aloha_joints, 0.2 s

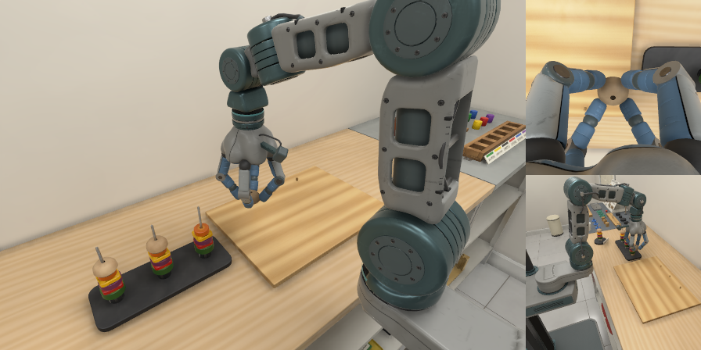R joints 1 -8 2 112 0 66 -36, 545 38 149, 0 0 -100, 73 69 0, 32, tips 0 -26 156, 26 0 156, 0 25 155, -26 0 156. Torso joints 581. Base. Camera 115 343 516, 67 -53 -52, -62 -78 -1
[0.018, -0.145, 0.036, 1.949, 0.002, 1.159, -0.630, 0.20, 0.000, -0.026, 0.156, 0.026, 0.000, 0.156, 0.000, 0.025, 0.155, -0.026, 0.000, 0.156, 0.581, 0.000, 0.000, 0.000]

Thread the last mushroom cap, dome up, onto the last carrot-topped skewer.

[-0.064, -0.153, 0.097, 1.827, -0.008, 1.217, -0.532, 0.11, 0.000, -0.021, 0.154, 0.016, 0.000, 0.152, 0.000, 0.015, 0.152, -0.015, 0.000, 0.152, 0.581, 0.000, 0.000, 0.000]
